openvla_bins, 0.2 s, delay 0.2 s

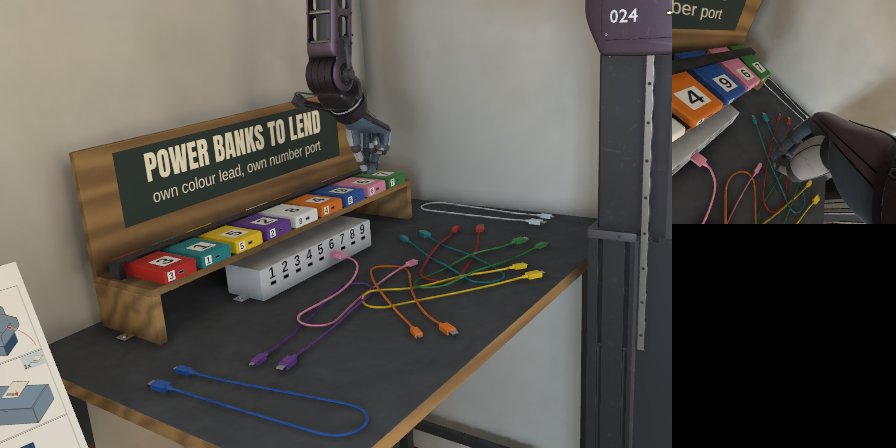R 54 -102 1299, 9 95 28, 61 -28 74, 0, tips 12 37 103, 20 43 105, 5 43 106, -8 35 51, -18 34 45. Base. Camera 1322, -9 -95 -29

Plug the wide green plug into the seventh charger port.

143 131 135 130 152 135 63 128 121 128 128 135 128 128 136 128 128 127 130 128 128 129 128 128 128
